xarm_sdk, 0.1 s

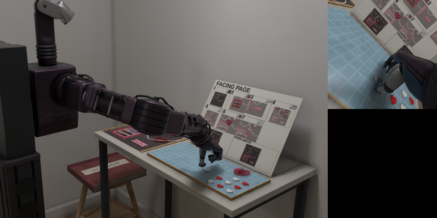R 435 -399 29, 2 0 -100, 100 1 2, 18, tips 14 18 91, 14 61 91, 5 37 62, -8 33 56, -18 33 50. Base. Camera -481 -1122 564, 67 69 -27, 72 -69 1
arm.set_servo_cartesian([434.5, -399.3, 29.3, 179.0, 0.0, 90.7])
arm.set_gripper_position(190)
arm.move_thumb(14.0, 18.2, 90.6)
arm.move_index(13.8, 60.9, 91.4)
arm.move_middle(4.9, 36.7, 62.5)
arm.move_ring(-8.0, 33.5, 55.6)
arm.move_little(-17.9, 32.8, 50.3)
base.move(0.0, 0.0, 0.0)

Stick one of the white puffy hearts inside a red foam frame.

arm.set_servo_cartesian([430.2, -418.3, 26.0, 179.0, 0.0, 94.8])
arm.set_gripper_position(194)
arm.move_thumb(14.1, 17.3, 91.3)
arm.move_index(13.7, 60.9, 91.4)
arm.move_middle(4.9, 36.7, 62.6)
arm.move_little(-17.8, 32.9, 50.4)
